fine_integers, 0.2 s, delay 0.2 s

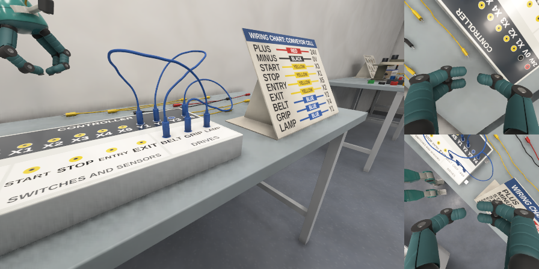R 582 -151 1148, 2 23 -97, 100 -9 0, 17, tips 0 -18 130, 12 16 130, -12 17 130. L 602 347 958, -4 -22 -97, -99 16 0, 17, tips 0 18 129, 12 -16 131, -12 -17 131. Base. Head 0 23. Camera 193 1 984, 92 0 -39, 0 -100 0
58227,-15064,114817,-22024,-20020,-2516,1703,0,-1752,12955,1152,1631,13049,-1152,1690,13045,60176,34743,95764,19151,-22552,2162,1704,0,1763,12933,1151,-1615,13092,-1152,-1689,13055,0,0,0,7,4010

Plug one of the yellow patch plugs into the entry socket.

58243,-15135,114792,-22015,-20013,-2524,1683,0,-1701,12957,1151,1606,13035,-1151,1774,13090,60191,34684,95775,19154,-22554,2146,1686,0,1754,12935,1152,-1603,13099,-1151,-1679,13063,2317,-4543,500,9,4007
